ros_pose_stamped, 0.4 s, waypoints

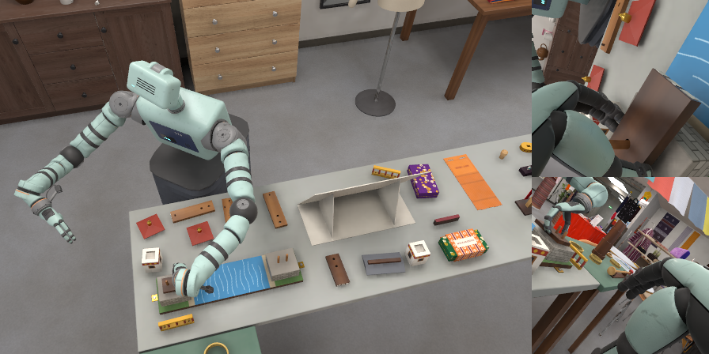R 631 -115 136, 6 51 -86, 41 77 49, 76, tips 13 -5 104, 18 84 106, 3 84 105. L 597 291 77, 21 -26 -94, 77 63 -1, 45, tips 12 -10 104, 17 -67 105, 4 -68 105. Base. Camera 1065 840 1445, -57 -28 -78, -44 90 0
right_pose: {position: {x: 0.6310, y: -0.1149, z: 0.1364}, orientation: {x: -0.209, y: -0.941, z: -0.266, w: 0.027}}
right_gripper: {position: 0.0760}
right_thumb: {thumb_x: 0.0128, thumb_y: -0.0047, thumb_z: 0.1044}
right_index: {index_x: 0.0177, index_y: 0.0836, index_z: 0.1055}
right_middle: {middle_x: 0.0034, middle_y: 0.0842, middle_z: 0.1052}
left_pose: {position: {x: 0.5967, y: 0.2905, z: 0.0770}, orientation: {x: 0.422, y: 0.891, z: -0.075, w: 0.151}}
left_gripper: {position: 0.0449}
left_thumb: {thumb_x: 0.0123, thumb_y: -0.0100, thumb_z: 0.1044}
left_index: {index_x: 0.0171, index_y: -0.0674, index_z: 0.1053}
left_middle: {middle_x: 0.0041, middle_y: -0.0676, middle_z: 0.1051}
base: {forward: 0.0000, left: 0.0000, turn_left: 0.000}

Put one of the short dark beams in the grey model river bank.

right_pose: {position: {x: 0.6309, y: -0.1147, z: 0.1364}, orientation: {x: -0.209, y: -0.941, z: -0.266, w: 0.028}}
right_gripper: {position: 0.0756}
right_thumb: {thumb_x: 0.0128, thumb_y: -0.0048, thumb_z: 0.1043}
right_index: {index_x: 0.0178, index_y: 0.0830, index_z: 0.1053}
right_middle: {middle_x: 0.0034, middle_y: 0.0846, middle_z: 0.1053}
left_pose: {position: {x: 0.5966, y: 0.2901, z: 0.0733}, orientation: {x: 0.423, y: 0.890, z: -0.074, w: 0.152}}
left_gripper: {position: 0.0301}
left_thumb: {thumb_x: 0.0143, thumb_y: -0.0269, thumb_z: 0.1019}
left_index: {index_x: 0.0171, index_y: -0.0579, index_z: 0.1042}
left_middle: {middle_x: 0.0041, middle_y: -0.0596, middle_z: 0.1031}
base: {forward: 0.0000, left: 0.0001, turn_left: 0.000}
